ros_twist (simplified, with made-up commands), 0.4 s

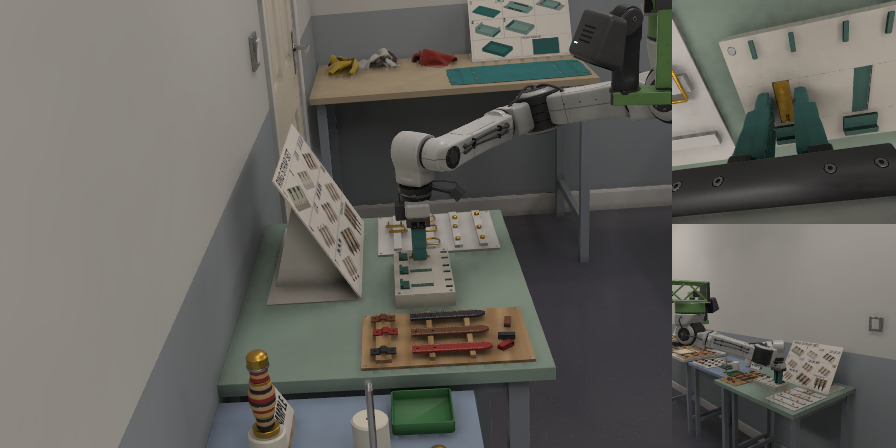R 844 16 36, 0 0 -100, -21 98 0, 22. Base. Camera 489 1775 805, 27 -89 -36, -96 -26 -9

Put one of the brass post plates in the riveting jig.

twist: {linear: {x: 0.022, y: -0.042, z: 0.061}, angular: {x: 0.00, y: 0.00, z: 0.00}}
gripper: {position: 0.022}
cmd_vel: {linear: {x: 0.000, y: 0.000}, angular: {z: 0.000}}
